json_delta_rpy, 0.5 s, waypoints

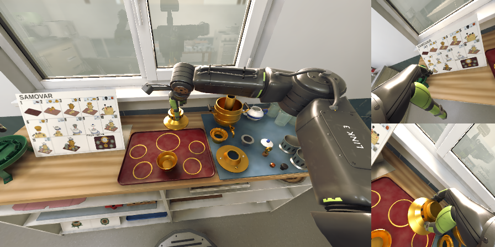R 546 -7 206, 0 -1 -100, 99 13 0, 59, tips 15 15 124, 23 89 128, 6 88 126, -10 43 56, -22 42 51. L 342 441 304, -1 0 -100, -88 -48 1, 96, tips 15 12 123, 21 -106 124, 4 -106 125, -13 -107 122, -28 -104 102. Base. Head -6 42. Camera 105 -6 544, 74 -7 -67, -10 -100 0

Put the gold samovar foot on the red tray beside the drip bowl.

{"right": {"position": {"x": 11.3, "y": 51.1, "z": -109.3}, "rotation": {"roll": 0.2, "pitch": -0.2, "yaw": 6.8}, "grip": 0.46, "thumb": {"thumb_x": -0.1, "thumb_y": 27.0, "thumb_z": -6.0}, "index": {"index_x": -0.8, "index_y": -5.8, "index_z": 0.6}, "middle": {"middle_x": -0.1, "middle_y": -22.2, "middle_z": -4.2}, "ring": {"ring_x": -0.2, "ring_y": -0.2, "ring_z": 0.0}, "little": {"little_x": 0.6, "little_y": -0.9, "little_z": 0.8}}, "left": {"position": {"x": 0.2, "y": -0.4, "z": 0.3}}, "base": {"forward": -0.1, "left": -0.2, "turn_left": 0.0}}
